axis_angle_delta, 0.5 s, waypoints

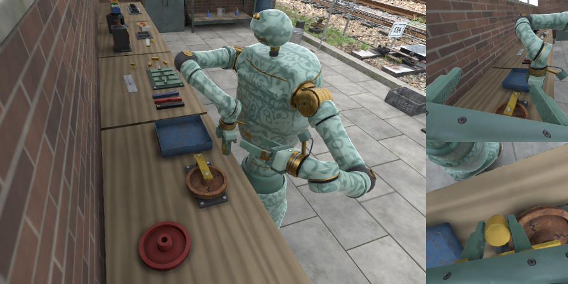R 333 71 115, 0 0 -100, 30 96 0, 35. L 418 323 363, 24 -97 -7, -90 -20 -40, 110. Base. Camera 855 754 842, -43 -65 -63, -85 53 4

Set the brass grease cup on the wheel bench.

right position: -1.2 -0.5 -8.9; rotation: -0.02 0.06 -1.00 12.2; gripper: 0.0
left position: 0.0 0.0 0.0
base: 0.0 0.0 0.0
